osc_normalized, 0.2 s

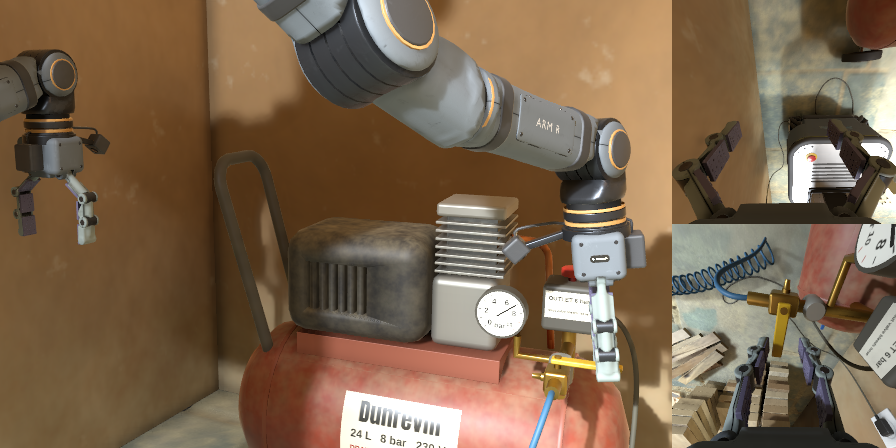R 533 -511 377, 3 -13 -99, 97 22 0, 40. L 423 216 455, 0 0 -100, 0 -100 0, 106. Camera -292 -618 677, 86 47 -19, 47 -88 0

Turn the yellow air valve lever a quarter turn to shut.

[-0.009, -0.004, 0.006, 0.001, 0.001, -0.004, 0.25, -0.004, -0.002, 0.001, 0.000, 0.000, -0.001, -1.00]
